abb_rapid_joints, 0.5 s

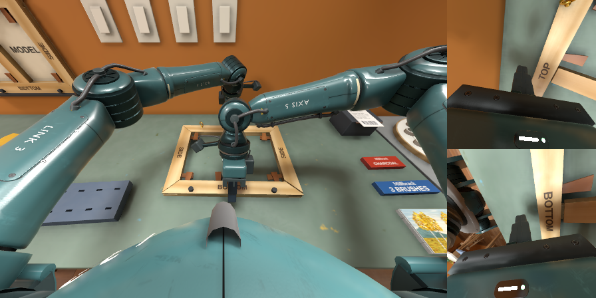R joints 101 20 -105 112 -61 77 -4, 280 -22 856, -39 1 -92, 92 -2 -39, 0. L joints 93 -2 -98 52 -101 71 -34, 635 -30 868, 39 -2 -92, -92 2 -39, 0. Torso joints 291. Base. Head 0 47. Camera 109 -1 1218, 68 0 -73, 0 -100 0
T_ROB_R: MoveAbsJ [100.8,19.6,-104.6,112.0,-60.6,76.8,-4.0], vmax, fine, tool0;
T_ROB_R: g_MoveTo 0.0;
T_ROB_L: MoveAbsJ [93.4,-1.5,-98.4,52.2,-100.7,71.4,-34.1], vmax, fine, tool0;
T_ROB_L: g_MoveTo 0.0;
Set_torso [290.8];
Set_base [0.0,0.0,0.0];
Set_head [0.0,47.1];

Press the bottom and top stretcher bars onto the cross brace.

T_ROB_R: MoveAbsJ [100.7,19.7,-104.6,112.0,-60.6,76.8,-4.0], vmax, fine, tool0;
T_ROB_L: MoveAbsJ [92.3,-2.0,-99.1,51.6,-101.6,70.0,-33.4], vmax, fine, tool0;
Set_base [-0.1,0.2,0.0];
